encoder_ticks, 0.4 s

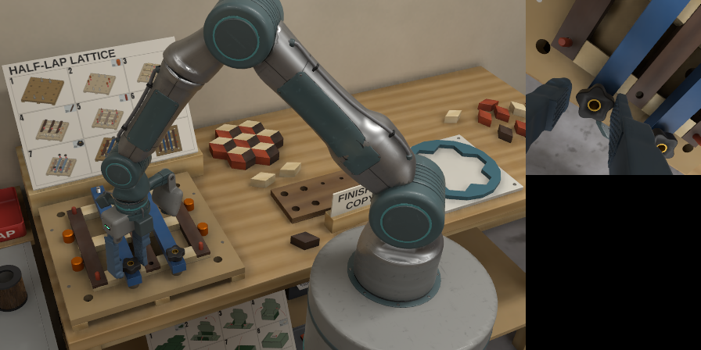R joints -52 40 110 0 30 -148, 345 411 98, 0 0 -100, 35 -94 0, 47. Torso joints 298. Base. Camera -655 604 1077, 72 -34 -60, -41 -91 2
1451,2501,3295,2050,2395,361,47,298,0,0,2048

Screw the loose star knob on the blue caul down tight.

1450,2503,3292,2047,2397,318,31,298,0,0,2048
